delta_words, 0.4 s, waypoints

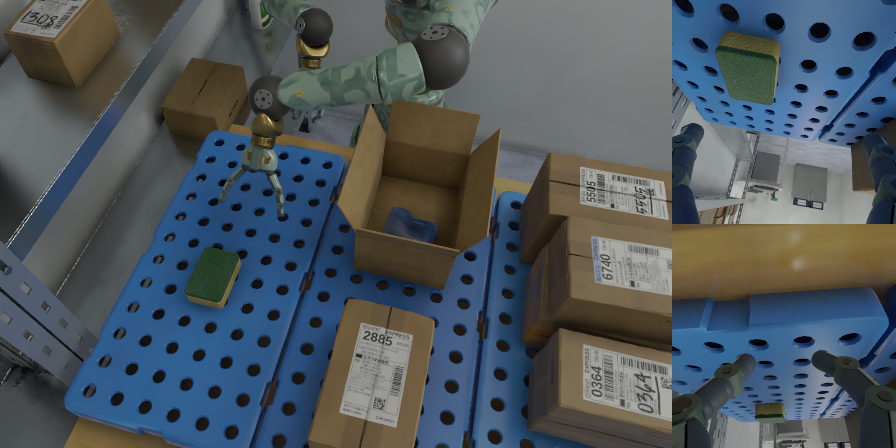R -59 761 772, -13 85 -50, 96 0 -26, 30, tips 0 -21 97, 0 20 97. L -133 687 500, -22 79 -57, 97 12 -20, 83, tips 0 49 96, 0 -48 97. Camera 855, 0 83 56, 100 0 0

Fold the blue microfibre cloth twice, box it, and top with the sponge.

R down 1 open 1t500500500i500500500 L left 61 down 56 near 29 tipnear 5 cw 12 tipright 2t500500500i500500500
